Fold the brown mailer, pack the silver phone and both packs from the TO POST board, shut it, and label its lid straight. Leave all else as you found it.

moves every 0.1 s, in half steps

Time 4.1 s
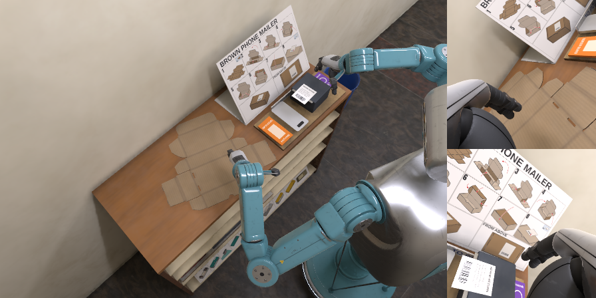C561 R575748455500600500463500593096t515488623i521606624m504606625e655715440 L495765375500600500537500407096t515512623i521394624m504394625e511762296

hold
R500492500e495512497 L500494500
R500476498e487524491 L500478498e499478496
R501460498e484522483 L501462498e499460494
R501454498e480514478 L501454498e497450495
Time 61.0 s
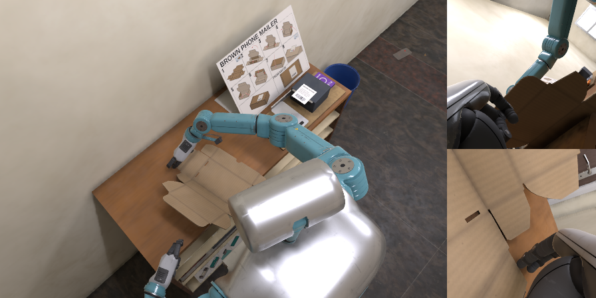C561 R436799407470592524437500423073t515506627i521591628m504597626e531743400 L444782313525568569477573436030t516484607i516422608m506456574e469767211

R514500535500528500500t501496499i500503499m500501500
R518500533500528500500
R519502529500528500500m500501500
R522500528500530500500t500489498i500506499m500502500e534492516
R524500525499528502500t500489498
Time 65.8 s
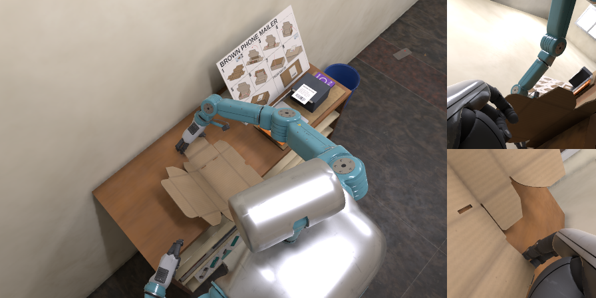C561 R447800423487598516422500438096t515489623i521605624m504603625e533739403 L444782313525568569477573436030t516484607i516422608m506456574e469767211

Rt500512503i500492503m500492500
hold
Rm500493500
Rm500495500
R501500503
R502500505500502500500
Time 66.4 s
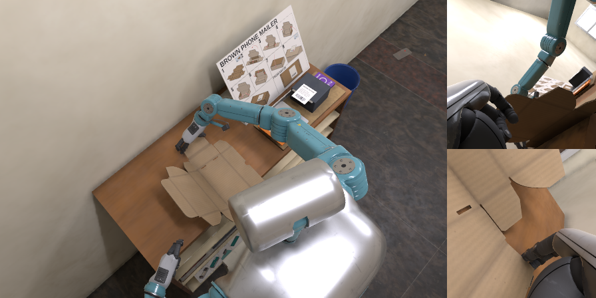C561 R447800423487598516422500438096t515488623i521603625m504602625e533739403 L444782313525568569477573436030t516484607i516422608m506456574e469767211

R500500509500504500500
R500500513500508500500
R502500514500510500500
R506500516500514500500
R508502515500516500500i499495501
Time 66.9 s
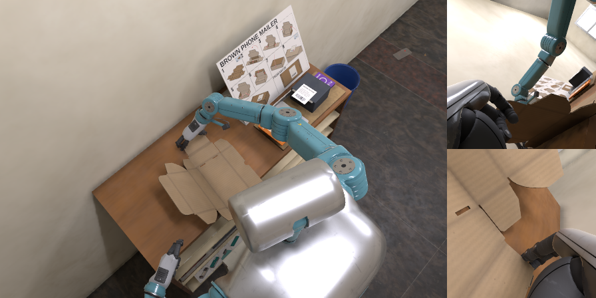C561 R448800426489598517417500444096t514488623i521603625m504601625e534739403 L444782313525568569477573436030t516484607i516422608m506456574e469767211

R511502514502516501500
R514502513502516501500
R516502514500518500500
R515500511500518500500
R515500509500516500500
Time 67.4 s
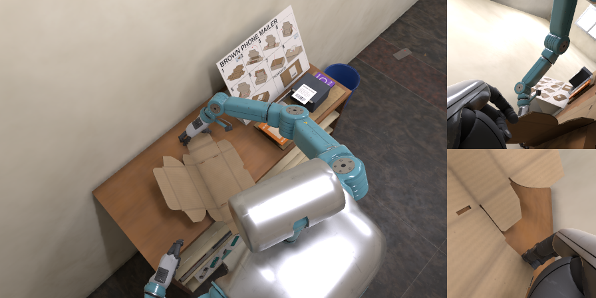C561 R451800429491598519409500458096t514488623i520603625m504601625e540739406 L444782313525568569477573436030t516484607i516422608m506456574e469767211

R516500508500516500500e527494513
R517502506500516500500
R520500505500516500500
R521500503500518500500
R520502500500518500500
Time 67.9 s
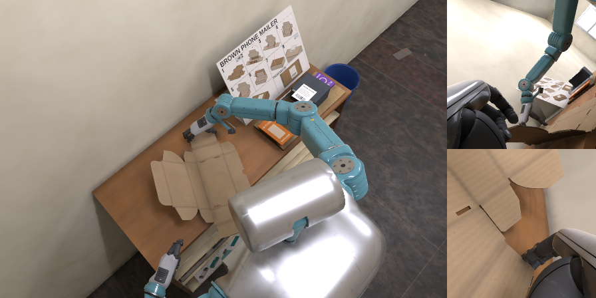C561 R456800431494598520404500472096t514488623i520603625m504601625e548739409 L444782313525568569477573436030t516484607i516422608m506456574e469767211

R520502500500516500500
R522502499500516500500
R523502498500516500500
R521500497500516500500
R517500497500514500500t502514503i500496501
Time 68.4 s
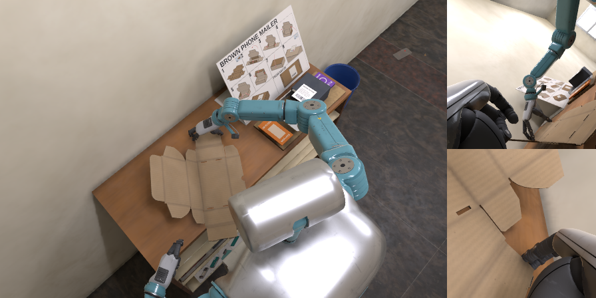C561 R462800430497598520401500487096t514488623i520603625m504601625e555739410 L444782313525568569477573436030t516484607i516422608m506456574e469767211

R512500497500510500500
hold
R503502499
Rt500514503i500497501
hold
hold
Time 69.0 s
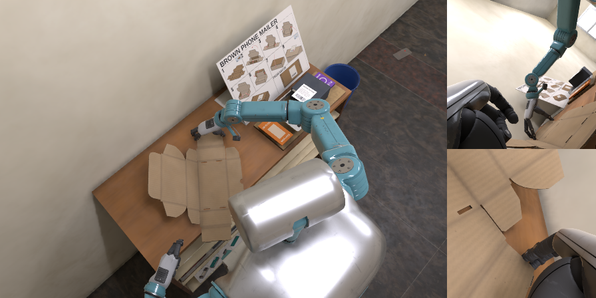C561 R464800430498598521400500491096t516488623i520604625m504602625e558739410 L444782313525568569477573436030t516484607i516422608m506456574e469767211

R500500500
R503500499500502500500
R515500496500510500500t499514504m501494501
R528502491501520498500
R530502488500522500500
R526500488500518500500e526498501
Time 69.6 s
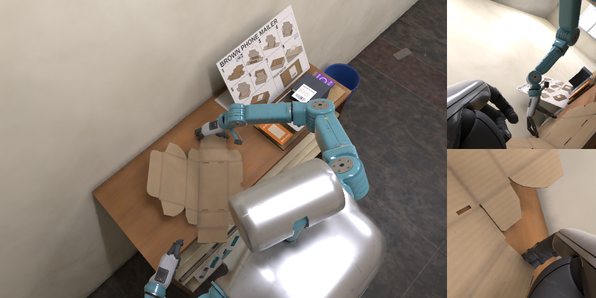C561 R469800428501598521400500503096t514489623i521604625m504602626e562739410 L444782313525568569477573436030t516484607i516422608m506456574e469767211

R526500488500516500500
R526500488500516500500
R525502485500518500500
R525500485500518500500
R525500485500516500500
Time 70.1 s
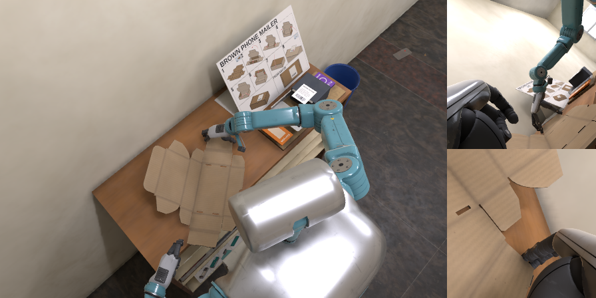C561 R475800425504598520402500518096t514489623i521604625m504602626e569740410 L444782313525568569477573436030t516484607i516422608m506456574e469767211

R526502483500516500500
R525500481500518500500t502514503m500494500
R523500480500518500500
R525500481500516500500
R525502479500516500500
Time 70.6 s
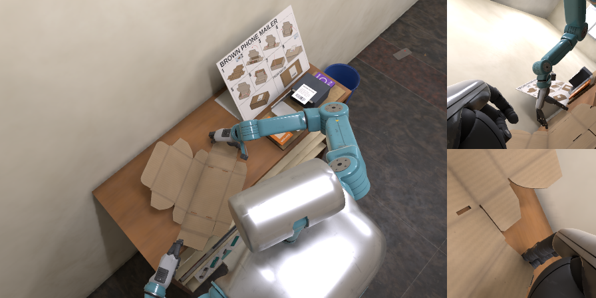C561 R482800420507598520406500533096t515489623i521604625m504602625e574742408 L444782313525568569477573436030t516484607i516422608m506456574e469767211

R525502476500516500500
R523502475500518500500
R525500476500518500500
R525500476500516500500
R524502474501516498500
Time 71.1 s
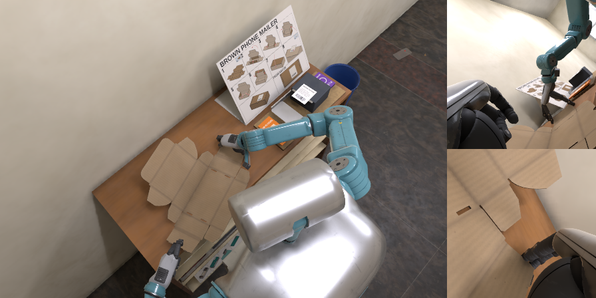C561 R489799413509598518412499547096t515489623i521604625m504602625e578744406 L444782313525568569477573436030t516484607i516422608m506456574e469767211

R522502473501516498500e502506496
R521502470498516499500
R523500471500518500500
R521500470500518500500
R521502470500516500500
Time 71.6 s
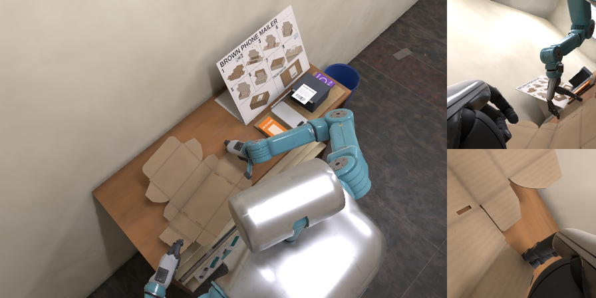C561 R495800406512598517420500561096t515489623i521604625m504602625e578747405 L444782313525568569477573436030t516484607i516422608m506456574e469767211

R519502469500516500500
R520500467501516498500
R520500467499518497500
R517502468500516500500
R511502481500510500500
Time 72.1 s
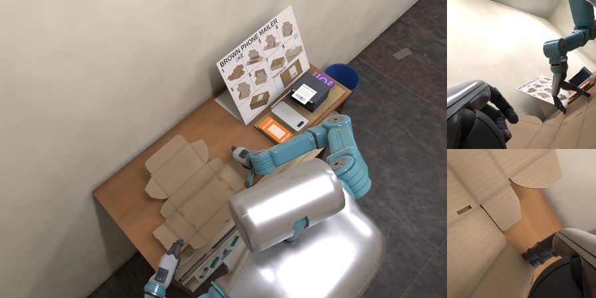C561 R500800397514598514430500572096t515489623i521604625m504602625e578751402 L444782313525568569477573436030t516484607i516422608m506456574e469767211

hold
R500500500
hold
hold
R500502500t500507502i500498501m500497500 L468496529
Rt499500500i500501500m500500501 L438490557
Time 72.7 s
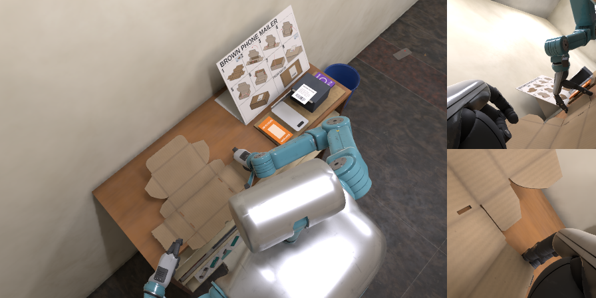C561 R500800396515598514431500573096t515489623i521605625m504602625e577752402 L442782315525568569477573436030t516484607i516422608m506456574e466768213

Rt500499500m500501500 L423488570
R498500499t500499500i500501500m500502500 L426488571
R499488497t500499500i500502499m500502500 L431488576500500500500
R497476496t500498500i500503499m500503500 L434490579500502500500
R495470497t500493496i500508495m500508496 L436492580500504500500
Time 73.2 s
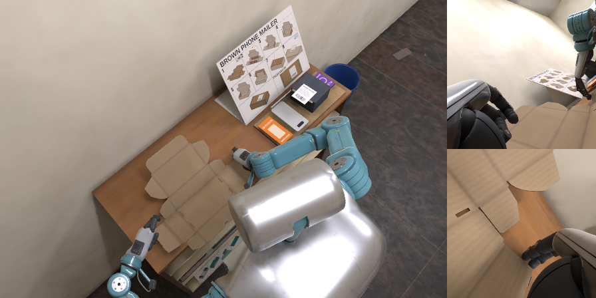C561 R500797396515598514431500573096t515486622i521607624m504605626e577752402 L423779335526568568476573436030t516484607i516422608m506456574e445772233

R495470497500498500500t500501501i500499501m500498500e489488510 L436492580499506502500
R497476496498490499500t500511503i500489503m500490501 L439488582499506502500
R499484497497480501500i500485503 L441484583500506500500
R499488497496472503500t500510502i500491501m500490500 L445480584500506500500
R499492497495466502500i500496500m500495500 L446478585499506502500
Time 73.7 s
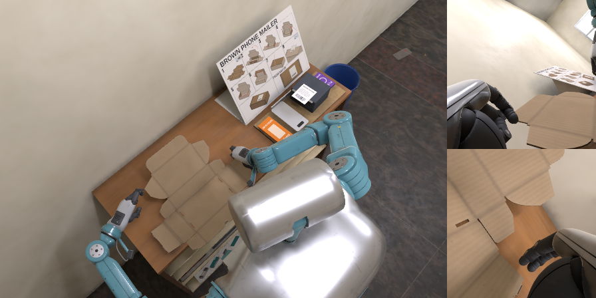C561 R499792395512598515423500563086t515495625i521596626m504597625e578747404 L408775357531568566472573438030t516484607i516422608m506456574e430768259

R499494497495464502500t500503500i501497500m500495500 L454478584499506502500
R500494500494464504500t500504500 L465478579500504500500
R500494500494464504500i500498500 L491482571500502500500
R501494498494464504500t500505500i500497500m500498500 L514486564499502502500
R501494498495464502500t500500499i500499500m499500500 L523490559
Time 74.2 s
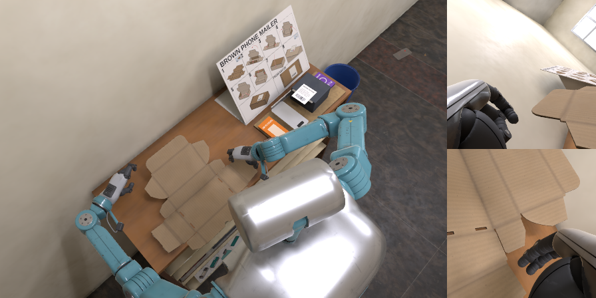C561 R499790394506599513406501534076t515501625i521592626m504592625e587739406 L402770377534568565469573439030t516484607i516422608m506456574e424757282

R500496500495464502500t500503500i500497500m500499500 L523490555
R500496500495464502500t500499500i500501500m500501500 L514494535500500500500
R501496498493464501500t499500500i500501500m501500500
R499498497493464501500i500501500
R498500499496464500500m500499500
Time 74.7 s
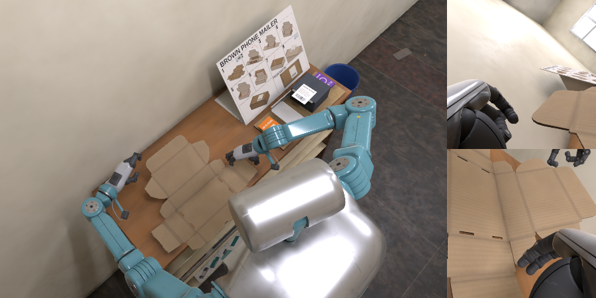C561 R498789394501600509400501502075t515502624i521592626m505592625e592733407 L406769384534568565468573439030t516484607i516422608m506456574e425755287

R500504500496464498500
R500506500496464498500
R500506500496464498500
R500506500497462496500
R498506499497462496500e481494508
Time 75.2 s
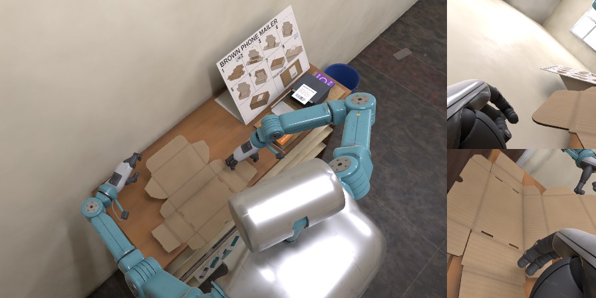C561 R498791394500600506405502468075t515502624i521592626m504591625e591730409 L406769384534568565468573439030t516484607i516422608m506456574e425755287

R498506499496464498500
R498506499496464498500
R500508500497464496500
R500508500497464496500
R498506499497466496500
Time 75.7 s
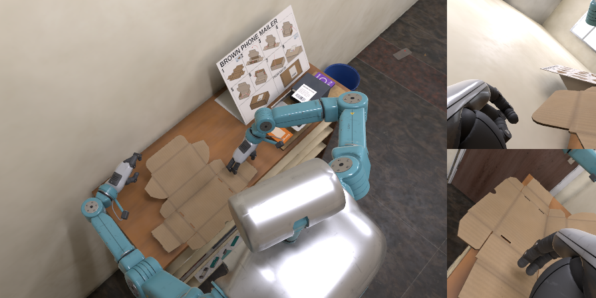C561 R498792393501600503421502439075t515502624i521592626m504591625e585731410 L406769384534568565468573439030t516484607i516422608m506456574e425754287

R498502499496478498500
hold
hold
hold
hold
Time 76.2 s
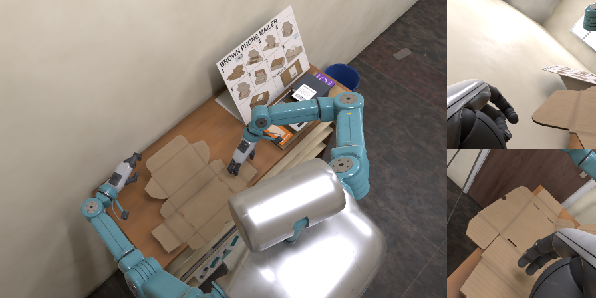C561 R498793393502600501427502432075t515502624i521592626m504591625e582732411 L406769384534568565468573439030t516484607i516422608m506456574e425754287

R500510500
R501520498i500501500
R501526498499500502500t500501500i500499500
R500526500
R500520500
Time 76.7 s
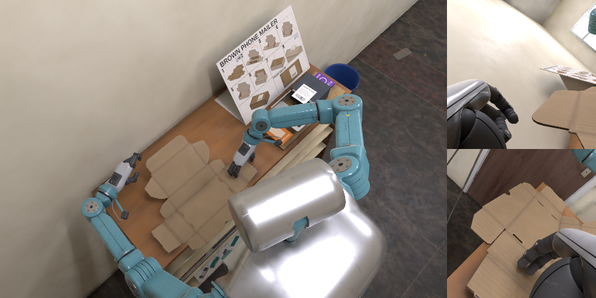C561 R498798393501600501427501432074t515503624i521591626m504591625e582734410 L406769384534568565468573439030t516484607i516422608m506456574e425754287

R498514499503500499500
R498512499504500497500
R498512499t500503500i500498500m500497500
R498510499502500496500t500504500m500499500
R497510496503500495500t501512500i500493500m500497500
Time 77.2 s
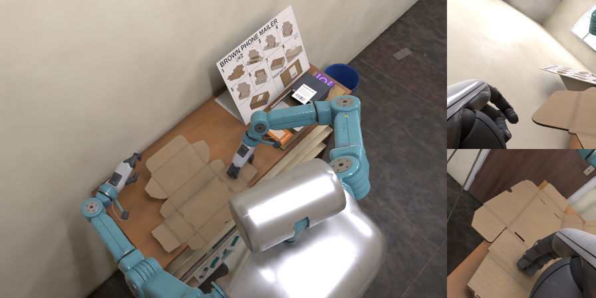C561 R497799392502600502427503431068t515506624i521589625m504589625e581735410 L406769384534568565468573439030t516484607i516422608m506456574e425754287

R497510496504500495500t501522499i499486500m500492500
R497510496504500495500t502533495i499478498m500488499
R497510496505500494500t502531494i499478498m500489499
R497510496t502522494i500478496m500488498
R497508496508500493500t500507498i500488498m500490499
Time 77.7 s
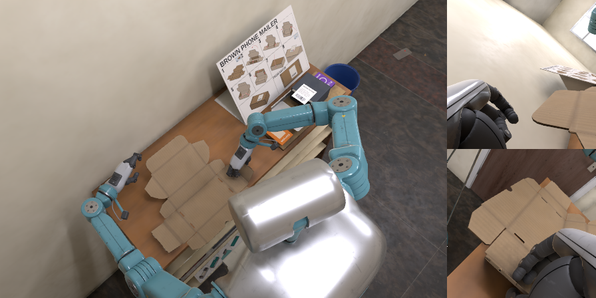C561 R496800391504600504427506432014t517541619i521567623m505572623e579736410 L406769384534568565468573439030t516484607i516422608m506456574e425754287

R497504496509500491500t499498501i500495499m500493500
R497502496513500486500t499491503i500500501m500500501
R497500496518500480500t499487504i500504502m500503502e464490510
R498498495519500478500t499479503i500513502m500510502
R496498494519500478500t499488502i501508502m500504502 L500500500
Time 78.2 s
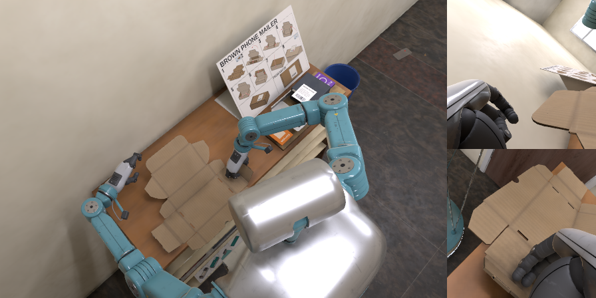C561 R495798391518597517429525434034t516522624i521569624m505572624e571734412 L406769384534568565468573439030t516484607i516422608m506456574e425755287

R494498493521500479500t499487501i501513502m499509502
R493500492521500479500t499495501i501510502m499505502
R494500493518500480500t500494500i500513501m499509501
R494502495516500481500t500499500m499507501
R495504496514500484500i501513500m500508501
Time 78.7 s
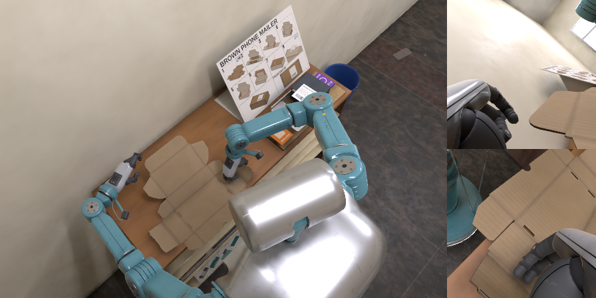C561 R494797390534589532436546439048t515512625i521574625m504576625e559733412 L406769384534568565468573439030t516484607i516422608m506456574e425755287

R495506496512500488500i501513500
R499506497t500503499
R501506498t500501499i500515500m500509501
R504496502496502503500t500501499i500515500
R505486503492500507500i500516500m499510501
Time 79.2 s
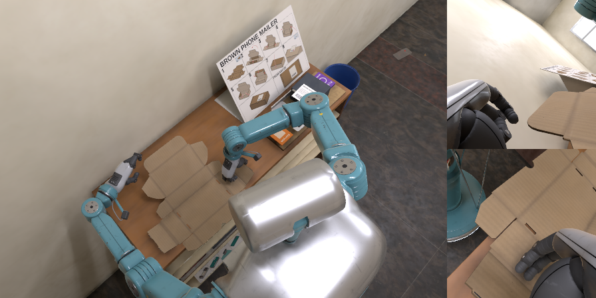C561 R494795390535587533436549440056t515513624i521583625m504584625e557733412 L406769384534568565468573439030t516484607i516422608m506456574e425755287

R506480505488500512500t500501500
R508472506484500515500i500504500m500497500
R507466508480500519500t500500501i500492501m501494500
R506466505480500524500t500493501i500496501m501501500
R496478489493500530500t500488500i500503500m500509499
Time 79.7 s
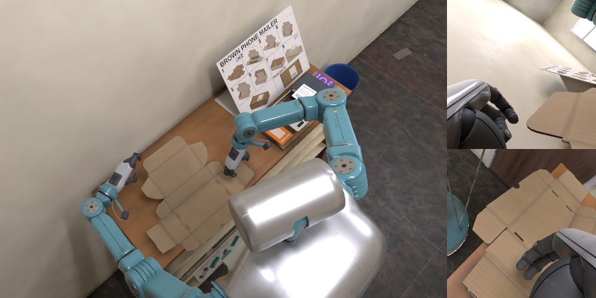C561 R495788390519596520430527435061t515509625i521587626m504585626e569730413 L406769384534568565468573439030t516484607i516422608m506456574e425755287

R486492473506498534500m500509500
R481498465512498535500
R479500464512498535500m500502500
R480500464512496535500
R480500462512496535500
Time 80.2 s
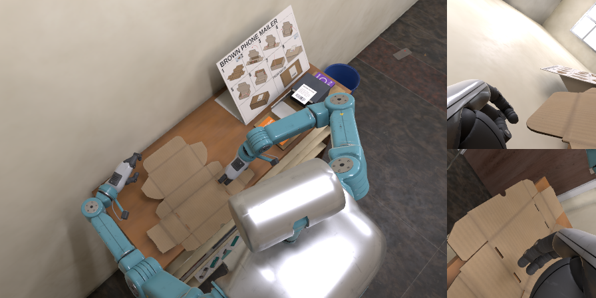C561 R489787382488594531425511435076t515502624i521592625m504592625e576734411 L406769384534568565468573439030t516484607i516422608m506456574e425755287

R480500462512498536500
R480500464514498535500
R474504461517498535500
R467508458520498532500
R457514455523498531500e475564468
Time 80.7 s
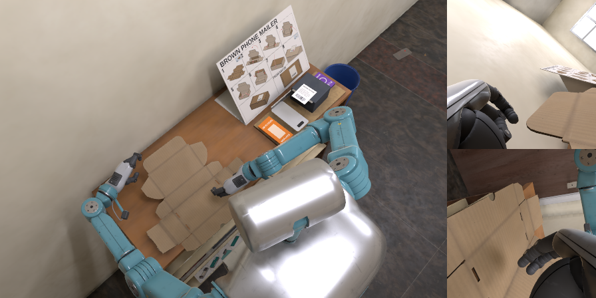C561 R480788371460581544425498434076t515501624i521592625m504592625e578745406 L406769384534568565468573439030t516484607i516422608m506456574e425755287

R451518455524500529500
R449520454527502528500
R449520454527502526500
R449522454529502527500
R452520455527500526500
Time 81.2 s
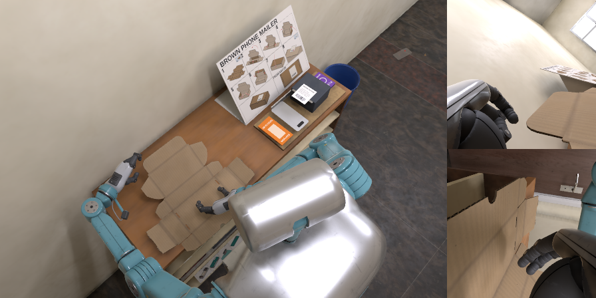C561 R466792360444556561425495434076t515501624i521592625m504592625e569764392 L406769384534568565468573439030t516484607i516422608m506456574e425755287

R470512470516500517500
R489506490
hold
hold
hold
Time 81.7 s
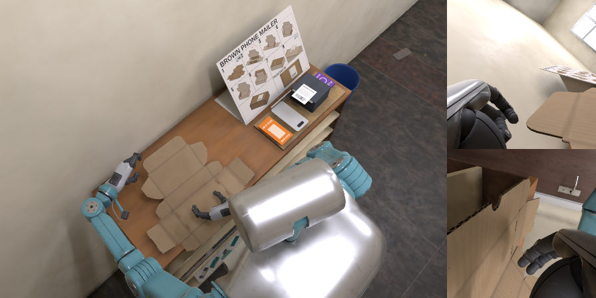C561 R463793358441550563425495434076t515501624i521592625m504592625e567769387 L406769384534568565468573439030t516484607i516422608m506456574e425755287

R493508497500502500500 L502502514500506500500
R486518491500504500500 L504502529500512500500
R485522491499504502500 L513500528
R486522493499504502500 L520498518500504500500
R490518493 L523498513
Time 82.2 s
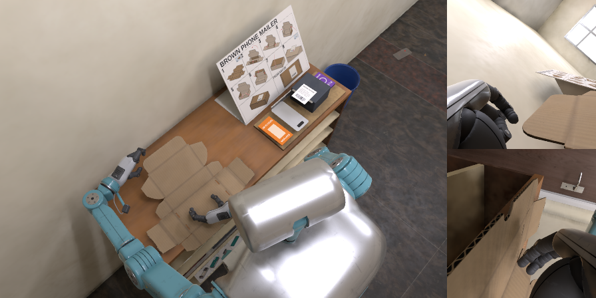C561 R460798356443550565423494436076t515501624i521592625m504592625e565771383 L409769389538568563465573442030t516484607i516422608m506456574e425750294

R495514497500502500500 L524498516
R499514502 L523500517
R500512500 L522498515
R500512500 L514498509
R500514500e499500502 L505500503
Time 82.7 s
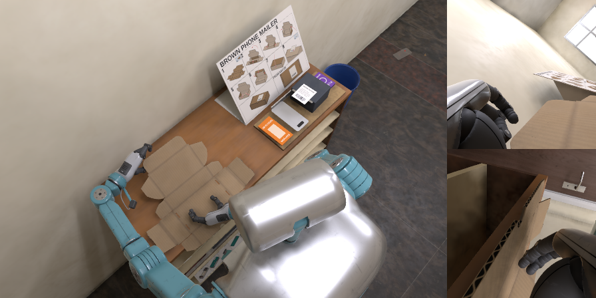C561 R460800356443549565423494437076t513501624i520591625m504592625e565773381 L414768393538568563465573442030t516484607i516422608m506456574e428752295

Rt502500501i501501500
Rt504500501
Rt505501501
Ri503502501
Rt506501500
R499512502t507501500i504503500
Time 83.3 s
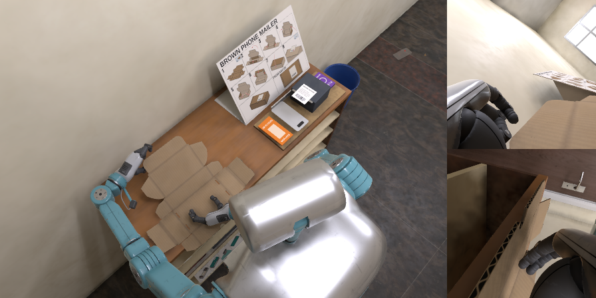C561 R460800356442549565423493437076t512501624i519591626m504592625e565772381 L414768393538568563465573442030t516484607i516422608m506456574e428752295

R499516502t505500500i503502500
R499520502t504505501i502498500m500498500
R501522503t503507501i502497500
R500522504t504506501i503498500
Rt505504501i503499500
